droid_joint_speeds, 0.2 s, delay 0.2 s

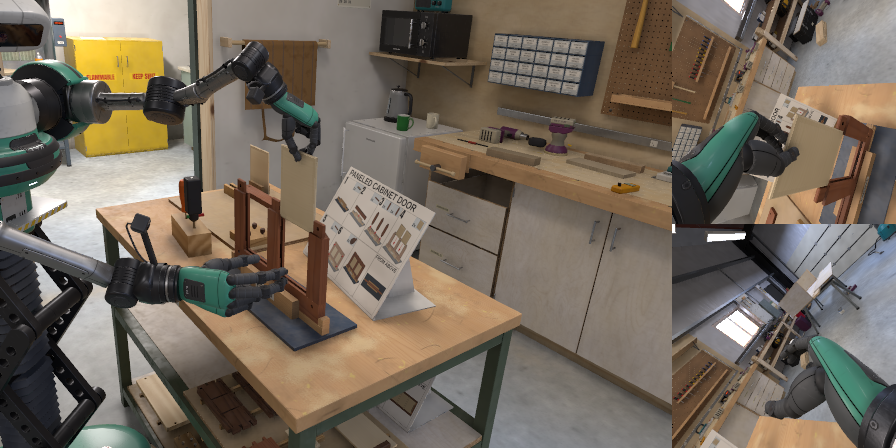R joints 95 54 -125 87 -49 -39 -123, 675 -264 298, 71 71 0, 71 -71 5, 71, tips 15 4 125, 24 90 125, 6 89 125, -10 40 66, -21 39 60. L joints 92 1 -56 45 29 -96 33, 659 92 404, -5 27 -96, -99 -17 0, 0, tips 28 -44 122, 23 -61 127, 5 -49 121, -10 -43 56, -22 -42 51. Torso joints 378. Base. Camera 874 -1052 700, -10 93 -37, 99 13 6

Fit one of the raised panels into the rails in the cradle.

[0.00, -0.01, 0.00, -0.01, 0.00, 0.00, 0.00, 0.27, 0.000, 0.000, 0.000, 0.000, 0.000, 0.000, 0.000, 0.000, 0.000, 0.000, 0.000, 0.000, 0.000, 0.000, 0.000, -0.19, 0.08, -0.03, 0.17, -0.05, 0.05, 0.09, 1.00, 0.000, 0.000, 0.000, 0.000, 0.000, 0.000, 0.000, 0.000, 0.000, 0.000, 0.000, 0.000, 0.000, 0.000, 0.000, 0.000, 0.000, 0.000, 0.00]
